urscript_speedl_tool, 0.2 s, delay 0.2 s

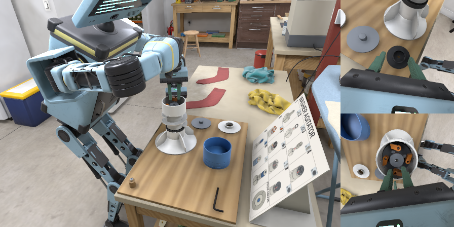R -4 451 893, 0 100 -1, -100 0 -4, 24. L 5 617 1060, 1 72 -70, -100 0 -1, 62. Camera 1443, -3 51 86, 100 5 0

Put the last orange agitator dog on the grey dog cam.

speedl(in_tool([0.000, 0.000, 0.018, -0.01, 0.01, -0.02]), a=5) # right
rq_move(211) # right
speedl(in_tool([0.000, 0.000, 0.000, 0.00, 0.00, 0.00]), a=5) # left
rq_move(111) # left
